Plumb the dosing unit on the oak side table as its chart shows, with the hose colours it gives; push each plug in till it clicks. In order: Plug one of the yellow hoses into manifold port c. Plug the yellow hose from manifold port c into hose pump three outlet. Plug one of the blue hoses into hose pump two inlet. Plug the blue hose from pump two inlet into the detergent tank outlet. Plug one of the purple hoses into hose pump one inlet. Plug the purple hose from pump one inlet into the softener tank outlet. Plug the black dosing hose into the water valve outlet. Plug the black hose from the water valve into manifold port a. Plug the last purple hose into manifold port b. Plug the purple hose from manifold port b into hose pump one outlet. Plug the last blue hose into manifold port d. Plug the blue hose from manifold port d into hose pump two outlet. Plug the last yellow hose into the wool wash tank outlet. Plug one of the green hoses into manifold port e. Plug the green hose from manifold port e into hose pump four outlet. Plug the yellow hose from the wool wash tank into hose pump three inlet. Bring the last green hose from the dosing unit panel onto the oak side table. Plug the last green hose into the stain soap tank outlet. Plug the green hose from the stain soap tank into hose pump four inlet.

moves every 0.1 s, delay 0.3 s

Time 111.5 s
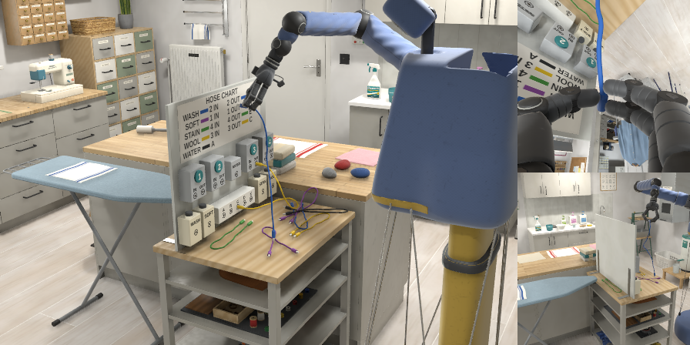C518 R482628851448585490518500402004t500484659i515508661m485513661e604562931

R476535498501496498500t500507497i500494496m500493496
R495543504501500498500t500508496m500492496
R510543511501504498500i500493496
R520540519501508498500t500509495i500492495m500490495e513521512
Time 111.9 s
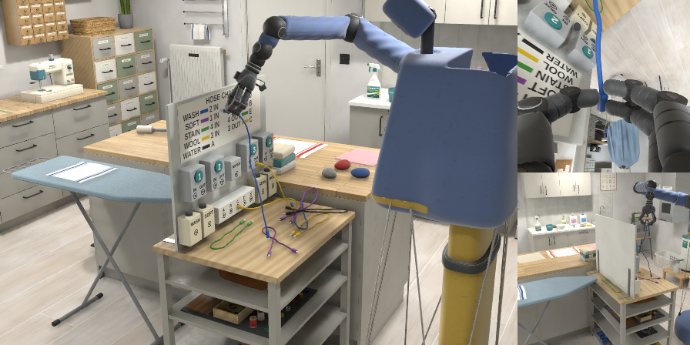C518 R466636851452586486528500404005t500484659i515508661m485513661e592566927

R524537524501510498500t500508496i500493496m500491496e518519513
R525535525501511498500i500494496m500492496e521519514
R524536525501511498500i500494496m500491495e519520512
R521537522500512497500t500509495i500493495m500490495e514519509
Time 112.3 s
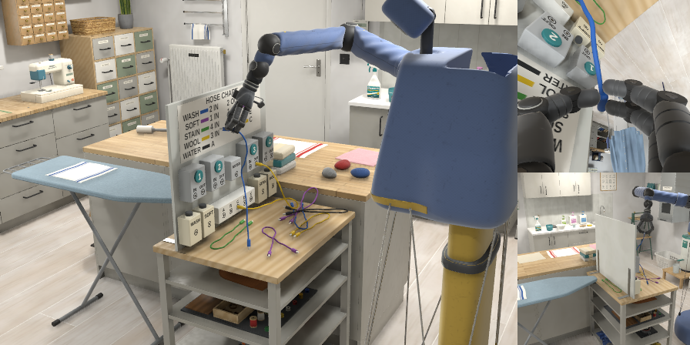C518 R470654858454588490521500402004t500484659i515507661m485513661e596575931

R517540519500514495500t500508496i500493496m500491495e505518505
R510541513500516494500t500506497i500496497m500493496e492516499
R503540506500516493500t500507497i500495497
R495537498499516492500t500508496i500494496m500492495
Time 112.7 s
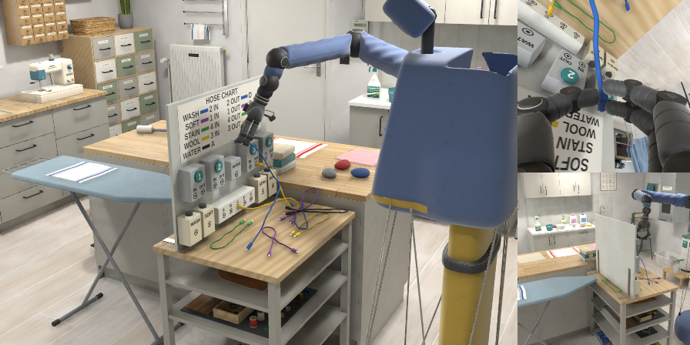C518 R478668868455589497507500400004t500484659i515507661m485513662e602581934

R490535493499516491500m500491495
R487535491499516491500t500509495i500492495m500490495
R485536491500516493500t500510495e461516479
R480537495501515497500e464519479
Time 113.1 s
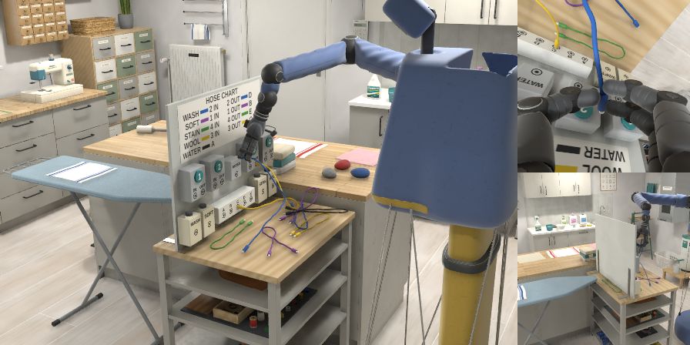C518 R480688872466594505480498402004t500484659i515508661m485513662e590589930

R476537500502514500500i500492495m500489494e471523482
R475533505502510502500
R476526508501506503500
R480519509
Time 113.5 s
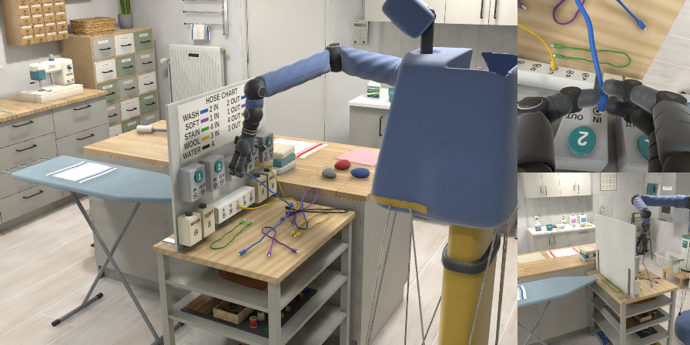C518 R472705870476596511458500409004t500484659i515507661m485513662e574597921

R483512508
R491505504
Rt500509495i500493496m500490495
Rt500508496i500494496m500491495
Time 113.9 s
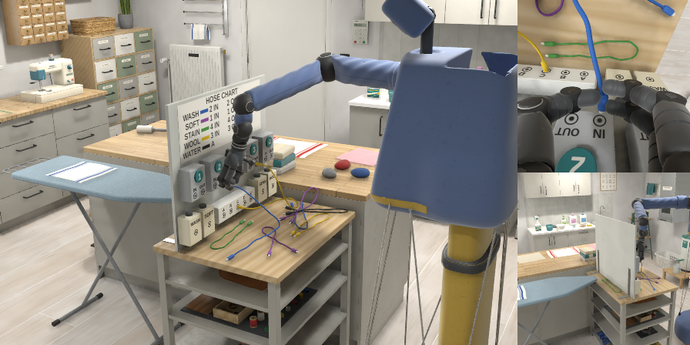C518 R462716874475596514451500413004t500484659i515507661m485513662e569604917

R500498499t500505497i500496497m500493496
hold
hold
Rt500506497i500495497
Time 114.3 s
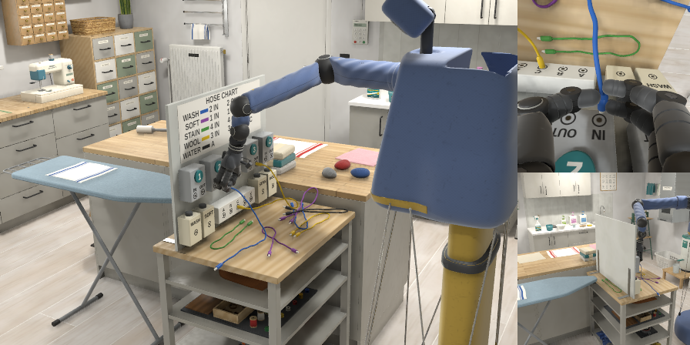C518 R460717874475596514451500413004t500484659i515507661m485513662e569604917

hold
hold
hold
hold
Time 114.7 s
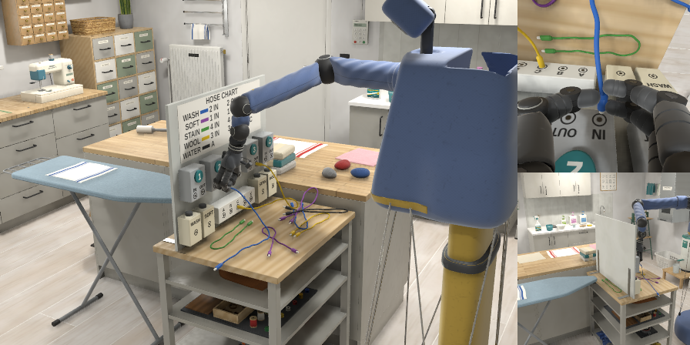C518 R460717875474596514451500413004t500484659i515508661m485513662e569604917

hold
hold
hold
hold
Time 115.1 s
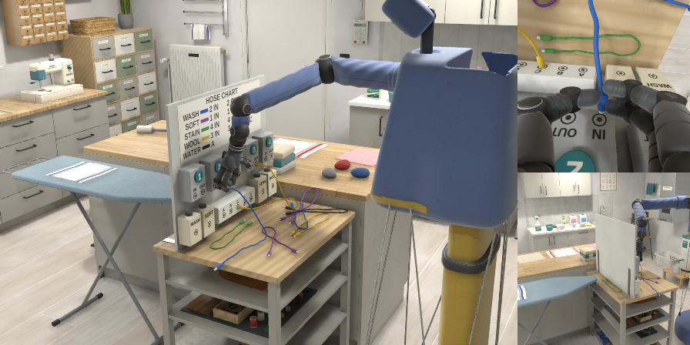C518 R460717875474596514451500413004t500484659i515508661m485513662e569604917

hold
hold
hold
hold
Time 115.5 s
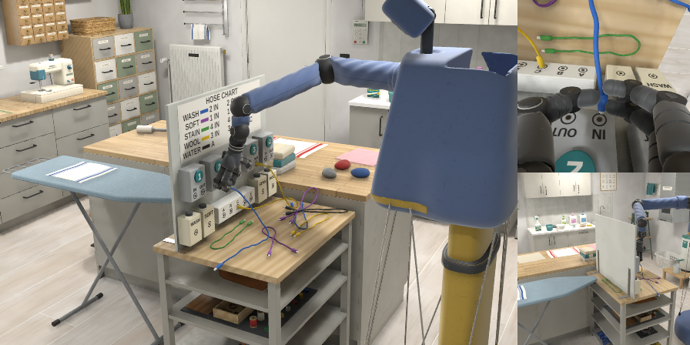C518 R460717875474596514451500413004t500484659i515507661m485513662e569604917

hold
hold
hold
hold
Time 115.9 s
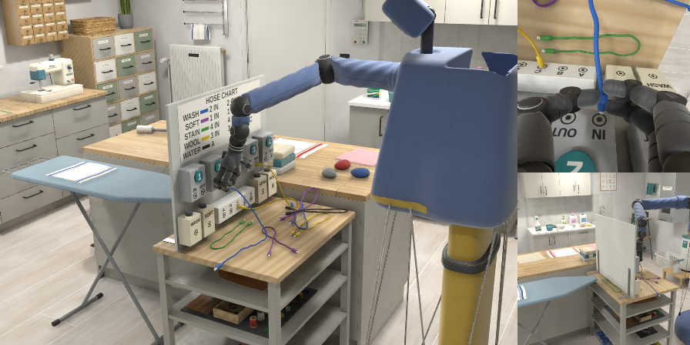C518 R460717875474596514451500413004t500484659i515508661m485513662e569604917

R498498501502501503500
R496498503503502505500
R495498503503502504500
R493498503e496498497
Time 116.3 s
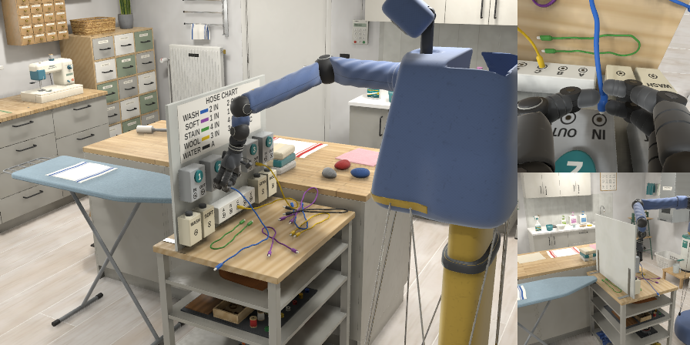C518 R460717875474596514451500413004t500484659i515508661m485513662e569604917

R493499502e496498498
R495498501e498501499
R497499501
R496497501
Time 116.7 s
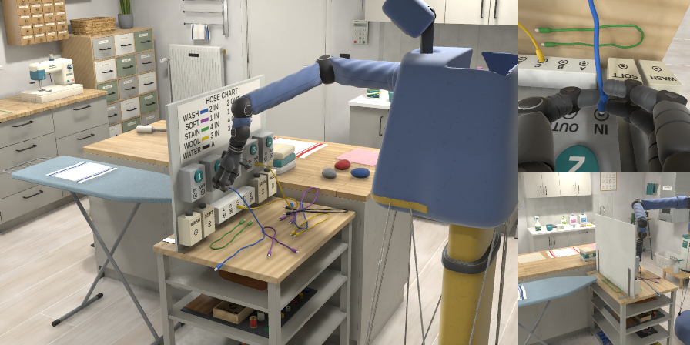C518 R457717877470594518449500414004t500484659i515508661m485513662e569603917

R497498500t500507497
Rt500508496i500494496m500492496
Rt500509496i500493496m500491496
Rt500510495i500492495m500490495
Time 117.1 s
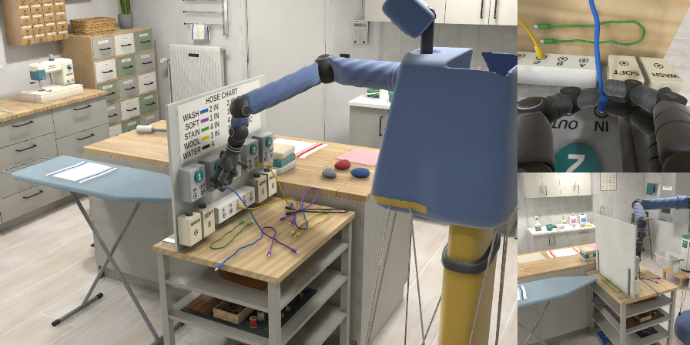C518 R456717878470594518449500414004t500484659i515508661m485513661e569604917

hold
R498499500t500516491i500488492m500485492
R496499500t500521486i500483488m500480488
R495498501t500522485
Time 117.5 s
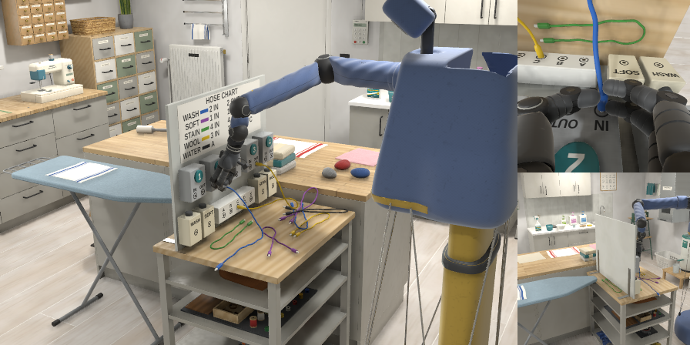C518 R456717878470594518449500414004t500484659i515507661m485513662e568604916

R493498502
R491499503i500484489m500479487
R491499504
R493499503
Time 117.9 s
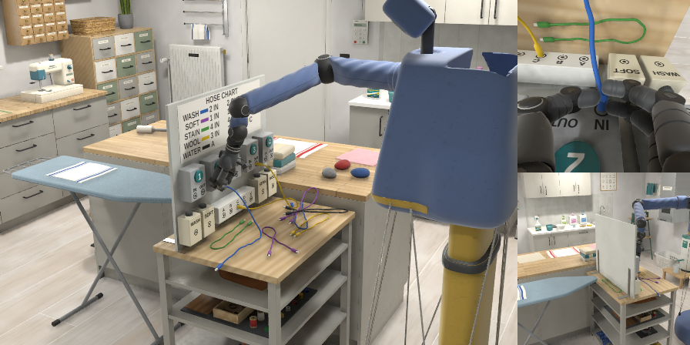C518 R455717878470594518449500414003t500484659i515505660m485514662e568604916

hold
hold
R498498500t500521486i500485490m500479488
R501498498t500514491i500494494m500487492
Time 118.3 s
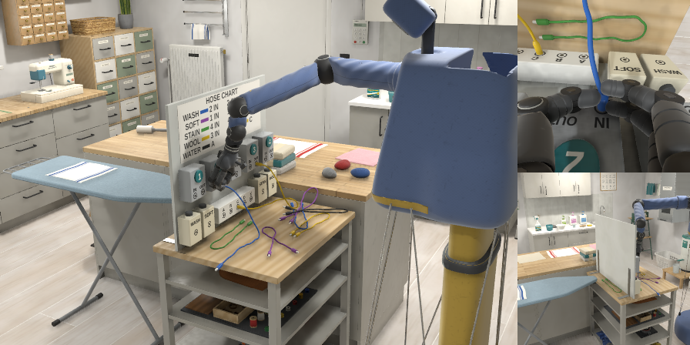C518 R454717879470594518449500414002t500485659i515505660m485514662e568604916

R502498498t500500498i500509498m500501496
R502498497t500491501i500517500m500509498
R504498496t500490500i500517500m500511498
R507497494t500489501i500513501m500510501
